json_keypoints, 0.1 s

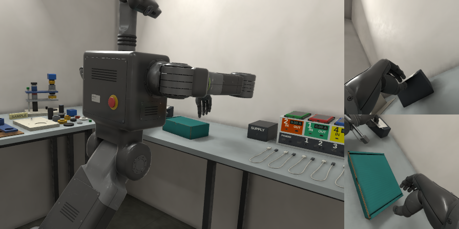R 556 62 128, 3 -5 -100, 88 47 0, 56, tips 15 11 124, 21 83 126, 4 82 126, -12 83 121, -28 85 109. L 699 496 78, 78 42 -47, -42 -22 -88, 7, tips 15 -36 125, 21 -60 125, 4 -57 126, -13 -57 122, -28 -61 109. Base. Camera -603 -760 395, 74 65 -19, 67 -74 5
{"right": {"points": [552.0, 68.2, 247.5, 522.5, 43.8, 127.5, 589.8, 79.7, 127.9], "thumb": [14.6, 11.1, 124.5], "index": [20.7, 82.7, 125.7], "middle": [4.3, 82.0, 125.7], "ring": [-12.5, 82.7, 121.5], "little": [-27.7, 84.6, 109.2]}, "left": {"points": [606.3, 446.5, 134.8, 693.9, 493.3, 66.1, 705.1, 499.3, 89.8], "thumb": [15.2, -36.5, 124.8], "index": [21.0, -59.7, 125.3], "middle": [4.3, -57.0, 125.7], "ring": [-12.9, -56.8, 121.9], "little": [-27.9, -60.6, 109.3]}, "base": [0.0, 0.0, 0.000]}

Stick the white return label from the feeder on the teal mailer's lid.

{"right": {"points": [552.0, 68.2, 247.4, 522.5, 43.8, 127.5, 589.7, 79.6, 127.9], "thumb": [14.9, 11.5, 124.5], "middle": [4.3, 81.9, 125.8], "ring": [-12.0, 83.3, 121.4], "little": [-28.0, 84.7, 109.1]}, "left": {"points": [606.3, 446.6, 134.9, 695.3, 494.2, 69.3, 703.6, 498.7, 86.9], "thumb": [15.2, -42.4, 124.8], "index": [21.1, -54.7, 125.3], "middle": [4.3, -51.0, 125.7], "ring": [-12.9, -51.3, 122.0], "little": [-27.9, -54.5, 109.4]}}
